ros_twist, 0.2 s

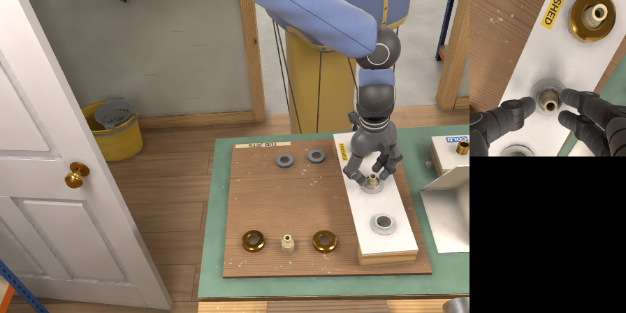R 717 -374 996, -2 7 -100, 0 100 7, 29, tips 0 -26 176, 15 25 178, -15 25 178. Base. Camera 1328 -889 1880, -68 19 -71, 39 91 -13

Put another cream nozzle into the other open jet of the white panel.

twist: {linear: {x: 0.010, y: -0.084, z: 0.106}, angular: {x: -0.04, y: 0.01, z: 0.00}}
gripper: {position: 0.029}
thumb: {thumb_x: 0.000, thumb_y: 0.000, thumb_z: 0.000}
index: {index_x: 0.000, index_y: 0.000, index_z: 0.000}
middle: {middle_x: 0.000, middle_y: 0.000, middle_z: 0.000}
cmd_vel: {linear: {x: 0.000, y: 0.000}, angular: {z: 0.00}}
